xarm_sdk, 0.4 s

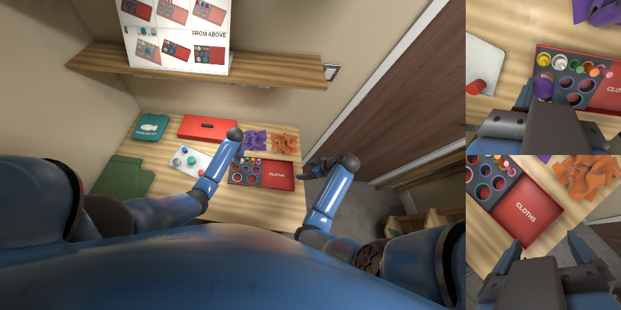R 479 -309 128, 25 34 -91, 82 -57 0, 94. L 510 57 89, 0 0 -100, 0 -100 0, 39. Base. Camera 97 9 856, 50 7 -86, 14 -99 0
right.set_servo_cartesian([479.5, -308.7, 127.7, 179.7, -25.1, 55.1])
right.set_gripper_position(850)
left.set_servo_cartesian([509.7, 56.7, 89.4, -180.0, 0.0, 0.2])
left.set_gripper_position(349)
base.move(0.0, 0.0, 0.0)

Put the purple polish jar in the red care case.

right.set_servo_cartesian([479.5, -308.8, 127.6, 179.7, -25.1, 55.1])
left.set_servo_cartesian([503.0, -17.1, 89.5, -180.2, 0.0, 0.2])
left.set_gripper_position(316)
base.move(0.0, 0.1, 0.0)
